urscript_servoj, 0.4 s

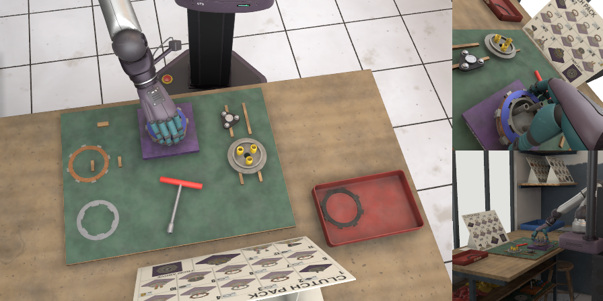R joints 78 62 63 115 -52 18 -26, 479 -111 887, 2 2 -100, 84 54 3, 96, tips 15 -12 123, 21 100 125, 4 101 126, -13 100 122, -28 96 107. Torso joints 708. Base. Camera 1056 -9 1949, -42 4 -90, 0 100 4
servoj([1.3679, 1.0754, 1.0918, 1.9986, -0.9021, 0.3223, -0.4494])
rq_move(0)
set_thumb([0.015, -0.012, 0.123])
set_index([0.021, 0.100, 0.125])
set_middle([0.004, 0.101, 0.126])
set_ring([-0.013, 0.100, 0.122])
set_little([-0.028, 0.096, 0.107])
set_torso([0.708])
set_base([0.000, 0.000, 0.0000])

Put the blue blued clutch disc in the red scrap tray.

servoj([1.3633, 1.0834, 1.0820, 1.9947, -0.9060, 0.3161, -0.4522])
rq_move(35)
set_thumb([0.016, -0.004, 0.125])
set_index([0.020, 0.095, 0.126])
set_middle([0.004, 0.098, 0.126])
set_ring([-0.012, 0.099, 0.122])
set_base([0.000, 0.000, 0.0005])
